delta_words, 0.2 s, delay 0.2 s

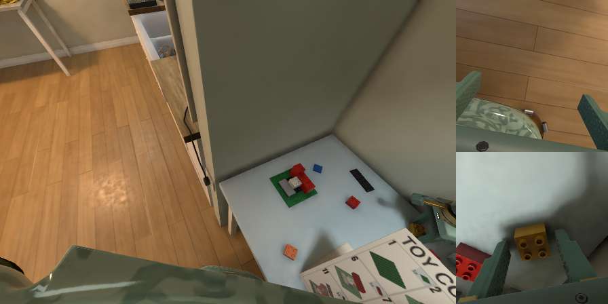R 611 602 132, 10 99 -5, 40 1 92, 52. L -331 850 -145, -33 93 -15, -40 0 92, 110. Base. Camera 1363, 0 81 59, 100 0 0

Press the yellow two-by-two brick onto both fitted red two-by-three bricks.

R down 2 L right 0 B500500500
